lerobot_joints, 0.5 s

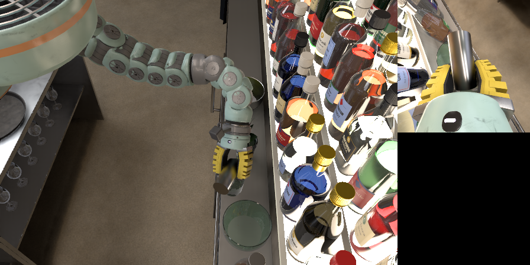R joints 49 19 1 11 -43 -32 -75, 409 -470 1410, -52 -46 -72, -39 88 -27, 36. Torso joints 1126. Camera 66 -739 2117, 40 46 -79, 76 -65 1
{"j1.pos": 49.3, "j2.pos": 19.3, "j3.pos": 0.7, "j4.pos": 10.5, "j5.pos": -43.3, "j6.pos": -32.1, "j7.pos": -74.9, "grip.pos": 42, "t1.pos": 1126.0}

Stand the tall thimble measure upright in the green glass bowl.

{"j1.pos": 45.0, "j2.pos": 19.4, "j3.pos": 1.7, "j4.pos": 9.7, "j5.pos": -49.3, "j6.pos": -31.7, "j7.pos": -71.7, "grip.pos": 31, "t1.pos": 1126.0}
